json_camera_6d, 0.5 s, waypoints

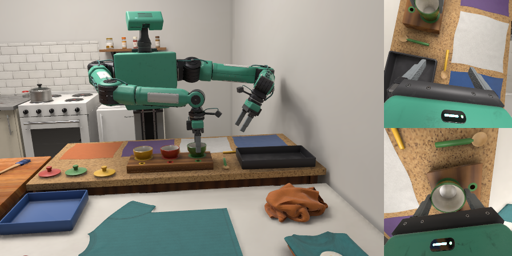R 24 80 1430, 3 97 24, 6 24 -97, 81. L 220 -10 1520, -48 86 18, -5 -24 97, 110. Base. Camera 503, -3 -97 -25
{"right": {"position": [0.024, 0.080, 1.430], "rotation": [0.998, -0.038, 0.047, 0.055, 0.236, -0.970], "gripper": 0.081}, "left": {"position": [0.220, -0.010, 1.520], "rotation": [-0.877, -0.453, -0.160, -0.054, -0.238, 0.970], "gripper": 0.110}, "base": [0.000, 0.000, 0.000]}

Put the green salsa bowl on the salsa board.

{"right": {"position": [0.024, 0.089, 1.433], "rotation": [0.998, -0.037, 0.048, 0.055, 0.236, -0.970], "gripper": 0.077}, "left": {"position": [0.220, -0.010, 1.520], "rotation": [-0.877, -0.453, -0.160, -0.054, -0.238, 0.970], "gripper": 0.110}, "base": [0.000, 0.000, 0.000]}
